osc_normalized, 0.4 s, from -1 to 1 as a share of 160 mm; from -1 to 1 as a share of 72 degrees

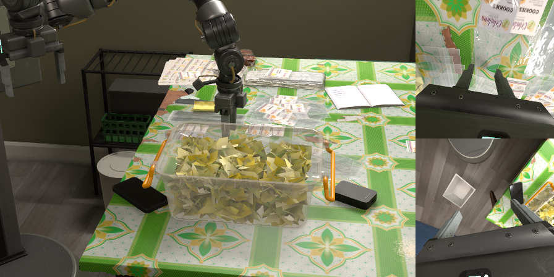R 456 35 308, 0 0 -100, 0 100 0, 110. L 476 556 42, 0 0 -100, -56 83 0, 47. Camera 1814 -474 890, -72 52 -46, 59 81 -2

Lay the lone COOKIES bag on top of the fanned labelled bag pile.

[0.000, 0.000, 0.000, 0.000, 0.000, 0.000, -1.00, 0.014, 0.009, -0.151, 0.000, 0.000, 0.000, 0.15]
